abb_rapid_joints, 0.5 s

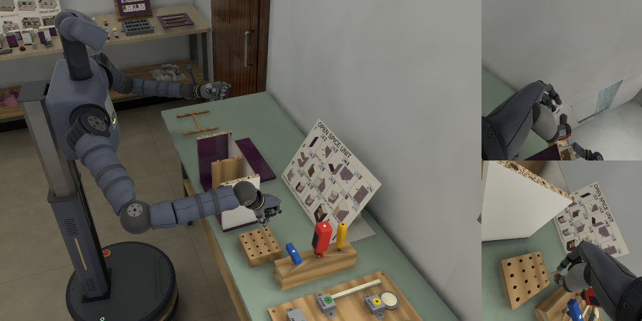R joints 50 63 -46 79 89 -58 -47, 600 -425 1019, 15 -14 -98, 67 74 0, 0, tips 15 35 124, 16 55 126, 6 43 72, -10 40 64, -21 39 58. L joints 13 49 -24 103 -1 23 155, 549 187 1176, 11 -94 33, -99 -14 -5, 11, tips 18 -29 106, 18 -66 108, 6 -43 74, -9 -40 66, -22 -40 59. Torso joints 798. Base. Camera 315 -1397 2086, 15 76 -63, 98 -19 1
T_ROB_R: MoveAbsJ [49.5,63.2,-46.2,79.3,88.9,-58.1,-47.4], vmax, fine, tool0;
T_ROB_R: g_MoveTo 0.0;
T_ROB_R: Set_thumb [15.1,35.0,124.2];
T_ROB_R: Set_index [16.0,55.4,125.9];
T_ROB_R: Set_middle [6.3,43.3,72.4];
T_ROB_R: Set_ring [-9.6,40.2,64.4];
T_ROB_R: Set_little [-20.9,39.0,58.2];
T_ROB_L: MoveAbsJ [13.3,49.5,-23.8,103.3,-1.3,22.8,154.8], vmax, fine, tool0;
T_ROB_L: g_MoveTo 10.9;
T_ROB_L: Set_thumb [17.9,-28.6,106.1];
T_ROB_L: Set_index [17.8,-65.7,107.7];
T_ROB_L: Set_middle [5.8,-43.3,74.0];
T_ROB_L: Set_ring [-9.5,-40.2,65.9];
T_ROB_L: Set_little [-21.6,-39.5,59.2];
Set_torso [797.7];
Set_base [0.0,0.0,0.0];

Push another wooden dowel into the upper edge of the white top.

T_ROB_R: MoveAbsJ [58.4,63.4,-45.1,93.1,83.5,-68.5,-29.7], vmax, fine, tool0;
T_ROB_R: Set_thumb [15.3,36.9,124.3];
T_ROB_R: Set_index [16.6,53.8,125.4];
T_ROB_R: Set_middle [6.3,43.2,73.0];
T_ROB_R: Set_ring [-9.7,40.2,64.8];
T_ROB_R: Set_little [-20.6,39.0,58.1];
T_ROB_L: g_MoveTo 10.7;
T_ROB_L: Set_thumb [17.8,-28.5,106.1];
T_ROB_L: Set_index [17.9,-65.1,107.5];
T_ROB_L: Set_middle [5.7,-43.4,74.2];
T_ROB_L: Set_ring [-9.5,-40.2,66.0];
T_ROB_L: Set_little [-21.5,-39.5,58.5];
Set_base [-0.1,0.0,0.0];
